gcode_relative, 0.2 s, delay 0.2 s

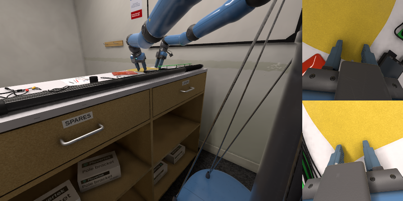R 730 -364 918, 11 35 -93, 95 -30 0, 44. L 719 -162 920, 18 -50 -85, -94 -35 0, 44. Camera -39 567 1041, 64 -69 -34, -74 -67 -2

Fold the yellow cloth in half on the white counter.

T1 G91 G1 X-0.9 Y0.2 Z-0.3
T2 G91 G1 X-1.5 Y-1.0 Z-1.4
